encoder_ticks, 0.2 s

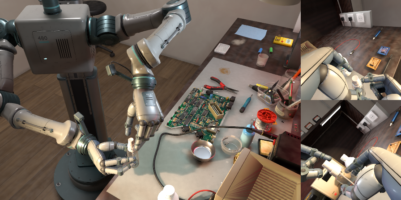R joints 53 0 114 71 -13 12 -35, 606 286 107, 3 100 3, 100 -3 -1, 24, tips 15 26 122, 25 64 123, 6 66 122, -8 28 64, -17 30 56. L joints 149 67 38 105 72 59 -130, 601 293 176, 18 -34 -92, -92 -38 -3, 23, tips 15 -19 122, 15 -76 123, 6 -37 87, -8 -31 78, -18 -32 70. Torso joints 733. Camera 1054 306 694, -76 6 -65, 7 100 0
2648,2052,3351,2858,1897,2184,1652,24,15,26,122,25,64,123,6,66,122,-8,28,64,-17,30,56,3748,2816,2485,3248,2866,2724,574,23,15,-19,122,15,-76,123,6,-37,87,-8,-31,78,-18,-32,70,733

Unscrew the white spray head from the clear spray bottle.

2648,2051,3351,2858,1896,2184,1652,9,21,61,107,21,47,118,5,56,118,-9,28,63,-16,31,57,3744,2873,2484,3279,2842,2678,641,22,15,-20,122,15,-76,123,6,-36,86,-8,-31,78,-18,-32,70,733
